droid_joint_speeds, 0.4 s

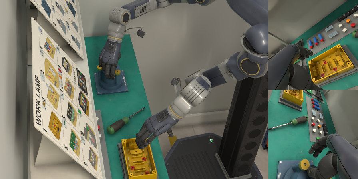R joints 62 57 -85 98 73 -64 -26, 475 -166 884, 0 0 -100, 56 83 0, 29, tips 9 25 124, 24 70 125, 7 69 126, -10 40 66, -21 39 60. L joints -49 39 77 125 -18 -100 -44, 426 247 939, 0 0 -100, -100 0 0, 96, tips 15 12 123, 21 -106 124, 4 -106 125, -13 -107 122, -28 -104 102. Torso joints 582. Base. Camera 793 1168 2146, -21 -68 -70, -96 27 3

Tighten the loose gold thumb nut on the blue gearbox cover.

[0.12, -0.04, -0.05, 0.13, -0.03, -0.03, 0.02, 0.62, 0.009, 0.001, -0.001, 0.000, 0.000, 0.000, 0.000, 0.000, 0.000, 0.000, 0.000, 0.000, 0.000, 0.000, 0.000, 0.00, 0.00, 0.00, -0.01, 0.00, 0.00, 0.00, 0.00, 0.000, 0.000, 0.000, 0.000, 0.000, 0.000, 0.000, 0.000, 0.000, 0.000, 0.000, 0.000, 0.000, 0.000, 0.000, 0.000, 0.000, 0.000, 0.000]
